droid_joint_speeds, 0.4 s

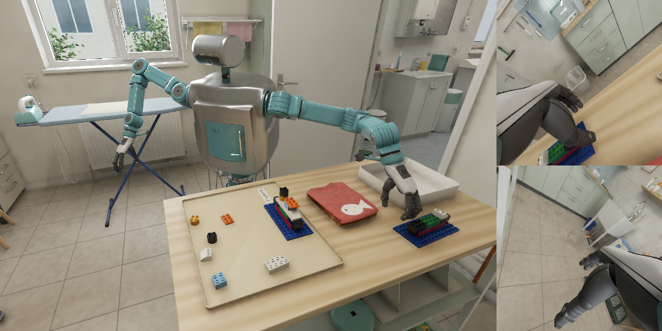R joints 48 117 -85 131 11 -14 82, 322 -467 -4, 0 0 -100, 100 0 0, 96, tips 15 -12 123, 21 106 124, 4 106 125. L joints 136 109 -111 93 59 -69 36, 391 699 118, 1 1 -100, -67 -75 -1, 52, tips 15 -13 124, 21 -80 125, 4 -80 125. Torso joints 197. Base. Camera 1133 554 604, -80 -36 -47, -40 92 -1

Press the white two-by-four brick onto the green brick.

[0.00, -0.01, 0.00, 0.00, 0.00, 0.00, 0.00, 0.00, 0.000, 0.000, 0.000, 0.000, 0.000, 0.000, 0.000, 0.000, 0.000, -0.12, -0.55, -0.26, 0.31, -0.12, -0.11, 0.96, 0.45, 0.000, 0.000, 0.000, 0.000, 0.000, 0.000, 0.000, 0.000, 0.000, 0.001, 0.000, 0.000, 0.000]
